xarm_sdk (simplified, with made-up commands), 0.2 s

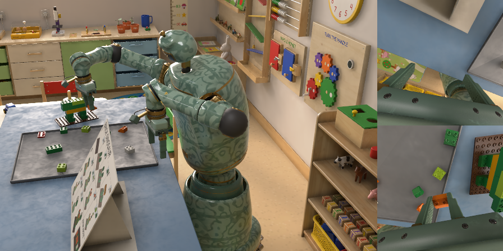R 521 -266 125, -10 -1 -99, 27 -96 -1, 31. L 393 300 163, 0 0 -100, 0 -100 0, 110. Base. Camera 819 1597 893, -35 -83 -43, -92 39 0
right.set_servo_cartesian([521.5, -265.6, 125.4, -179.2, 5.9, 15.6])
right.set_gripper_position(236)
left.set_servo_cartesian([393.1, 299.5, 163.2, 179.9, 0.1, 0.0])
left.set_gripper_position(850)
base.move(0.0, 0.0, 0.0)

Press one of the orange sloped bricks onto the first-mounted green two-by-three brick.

right.set_servo_cartesian([515.6, -322.4, 132.8, -179.8, 6.9, 13.0])
right.set_gripper_position(0)
left.set_servo_cartesian([393.1, 299.5, 163.3, 180.0, 0.0, 0.0])
